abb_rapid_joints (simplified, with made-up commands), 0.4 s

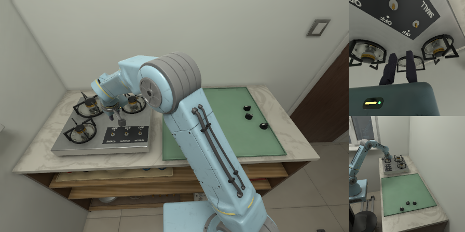R joints -39 37 8 87 -17 46 -15, 505 432 1032, 18 22 -96, -77 64 0, 22. Torso joints 554. Base. Camera 20 180 1541, 68 -4 -73, -5 -100 0
MoveAbsJ [-38.6,37.4,7.8,87.0,-16.5,45.8,-14.9], v10, fine, tool0;
g_MoveTo 22.0;
Set_torso [553.9];
Set_base [0.0,0.0,0.0];

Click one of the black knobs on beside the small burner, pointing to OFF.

MoveAbsJ [-24.8,33.7,12.6,95.3,-14.0,44.9,-30.9], v300, fine, tool0;
Set_base [0.0,0.2,0.0];
